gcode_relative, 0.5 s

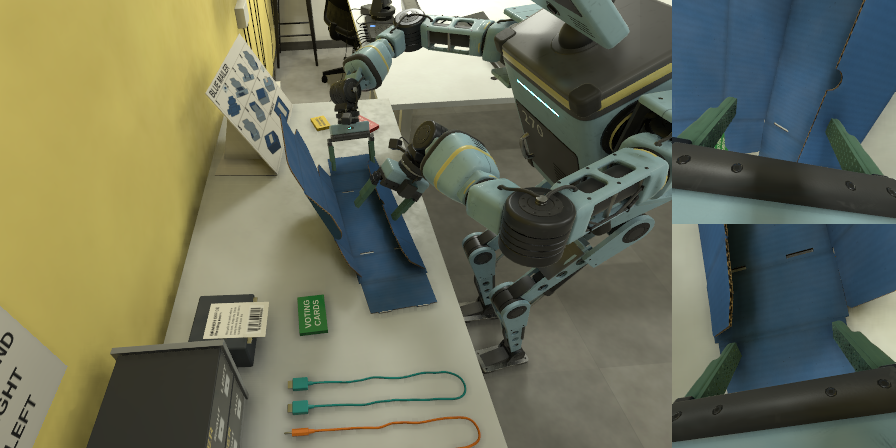R 539 -213 818, 0 52 -85, 100 0 0, 106. L 538 59 882, 56 -1 -83, -83 -1 -56, 103. Base. Camera 748 733 1527, -11 -70 -70, -98 18 -3

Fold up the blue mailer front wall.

T2 G91 G1 X-48.4 Y0.6 Z25.7 A0.1 B5.8 C-0.1 S103.8
